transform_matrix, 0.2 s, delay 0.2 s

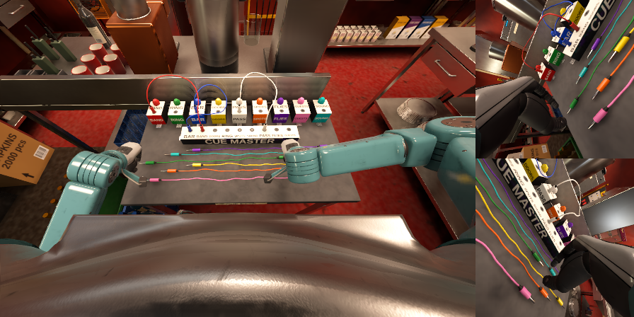R 350 -190 108, 1 -34 -94, 100 4 0, 13, tips 15 27 124, 15 67 126, 6 43 74. L 339 357 107, 1 34 -94, -100 2 0, 13, tips 15 -27 124, 15 -67 125, 7 -43 74. Base. Head 0 62. Camera 93 0 611, 47 0 -88, 0 -100 0
right matrix: -0.033 0.999 0.012 0.350 0.939 0.035 -0.342 -0.190 -0.342 0.000 -0.940 0.108; gripper: 0.013; thumb: 0.015 0.027 0.124; index: 0.015 0.067 0.126; middle: 0.006 0.043 0.074
left matrix: -0.016 -1.000 0.008 0.339 -0.941 0.018 0.339 0.357 -0.339 -0.002 -0.941 0.107; gripper: 0.013; thumb: 0.015 -0.027 0.124; index: 0.015 -0.067 0.125; middle: 0.007 -0.043 0.074
base: 0.000 0.000 0.000
head: -0.001 1.084

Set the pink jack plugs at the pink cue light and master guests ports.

right matrix: -0.033 0.999 0.012 0.350 0.939 0.036 -0.341 -0.190 -0.341 0.000 -0.940 0.108; gripper: 0.014; middle: 0.006 0.044 0.074
left matrix: -0.016 -1.000 0.007 0.338 -0.940 0.017 0.340 0.357 -0.340 -0.002 -0.940 0.107; middle: 0.006 -0.043 0.073
base: 0.009 -0.035 0.000
head: -0.001 1.081
